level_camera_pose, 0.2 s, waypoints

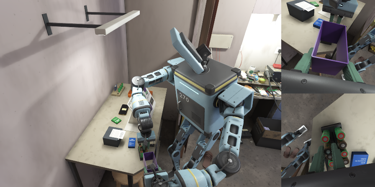R 30 895 719, 1 100 -1, -99 1 -17, 17. L 53 830 526, -17 50 85, 98 1 18, 59. Base. Camera 973, 0 55 84, 100 1 0
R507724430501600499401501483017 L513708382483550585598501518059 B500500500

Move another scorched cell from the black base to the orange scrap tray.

R507714430501600499401501483009 L513708382483550585598501519050
